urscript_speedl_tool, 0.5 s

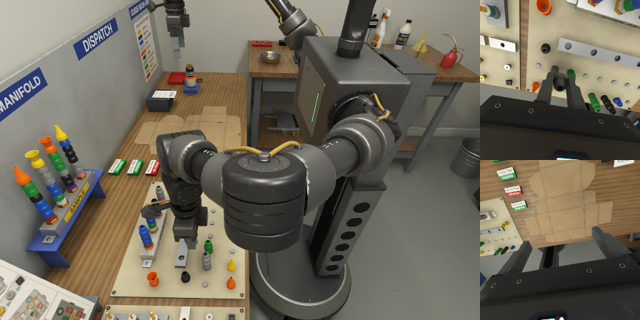R -215 332 1015, 0 100 0, -4 0 100, 110. L -110 603 390, 1 100 0, 1 0 100, 24. Base. Camera 726, 1 65 76, 100 -2 0

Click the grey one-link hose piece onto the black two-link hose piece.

speedl(in_tool([0.000, 0.000, 0.000, 0.00, 0.00, 0.00]), a=5) # right
rq_move(0) # right
speedl(in_tool([0.166, 0.172, -0.057, 0.00, 0.00, 0.00]), a=5) # left
rq_move(218) # left
set_base([0.000, 0.000, 0.000])
